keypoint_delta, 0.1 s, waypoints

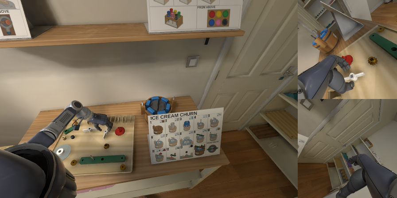R 475 319 120, 39 91 16, 53 -36 77, 96, tips 15 -12 123, 21 106 124, 4 106 125, -13 107 122, -28 104 102. L -293 689 426, 0 100 0, -99 0 -11, 40, tips 15 -19 125, 24 -74 125, 6 -74 125, -10 -40 66, -21 -39 59. Base. Camera 1598, 0 69 72, 100 0 0

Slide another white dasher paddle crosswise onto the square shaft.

R501500500499499499499501500 L501523501495500500504500501t500500500m500500500r500500500l501500499 B500500500
